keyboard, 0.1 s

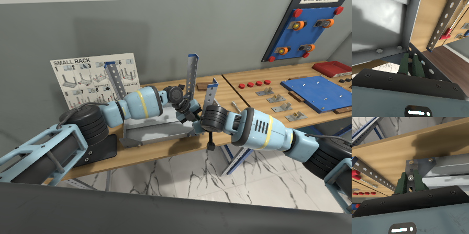R 129 499 361, 4 89 45, -97 14 -20, 18. L 119 496 394, 65 76 -11, 76 -63 18, 12. Base. Head 5 49. Camera 575, 0 75 66, 100 0 0

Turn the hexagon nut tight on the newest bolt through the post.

R> l1 L> x12
